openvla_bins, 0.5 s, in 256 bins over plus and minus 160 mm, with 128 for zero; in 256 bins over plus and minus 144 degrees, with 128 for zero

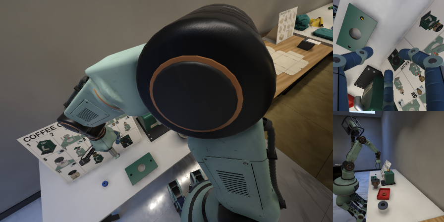R -234 164 535, 1 59 81, -64 -62 46, 48, tips 0 -38 147, 25 14 147, -25 15 147. Base. Head -22 53. Camera 1453, 0 -60 -80

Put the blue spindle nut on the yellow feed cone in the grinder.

92 216 141 128 127 127 54 128 134 127 124 126 127 132 126 127 128 128 128 128 128
